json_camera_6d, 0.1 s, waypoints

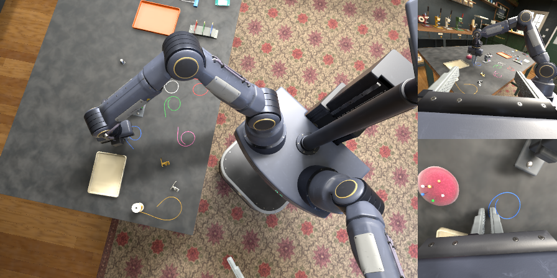R -313 -6 966, -1 19 98, 96 -27 6, 9. L 5 345 669, -49 -84 24, 86 -51 -2, 110. Camera 960, 1 -20 -98
{"right": {"position": [-0.313, -0.006, 0.966], "rotation": [-0.273, -0.945, 0.178, 0.962, -0.266, 0.062], "gripper": 0.009}, "left": {"position": [0.005, 0.345, 0.669], "rotation": [-0.139, -0.196, -0.971, 0.859, -0.512, -0.020], "gripper": 0.110}}

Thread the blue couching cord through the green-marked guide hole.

{"right": {"position": [-0.314, -0.011, 0.968], "rotation": [-0.162, -0.970, 0.183, 0.987, -0.158, 0.039], "gripper": 0.010}, "left": {"position": [0.004, 0.345, 0.669], "rotation": [-0.140, -0.196, -0.971, 0.859, -0.512, -0.021], "gripper": 0.110}}
